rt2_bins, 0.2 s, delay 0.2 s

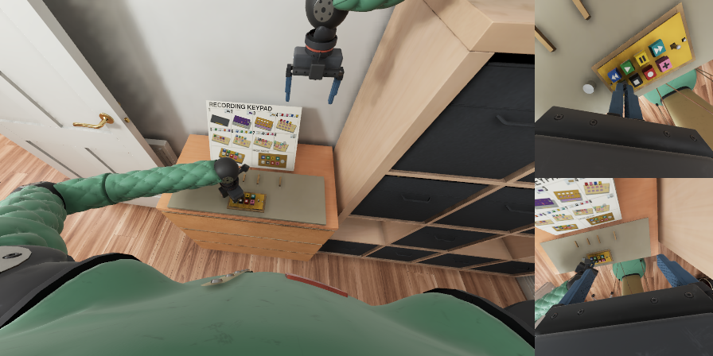R 636 -61 461, 0 0 -100, 0 -100 0, 110. L 496 183 59, 1 0 -100, -73 -68 0, 5. Camera 131 9 805, 54 5 -84, 10 -100 0

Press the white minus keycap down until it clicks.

0 129 128 128 128 128 128 0 129 129 138 128 128 128 238
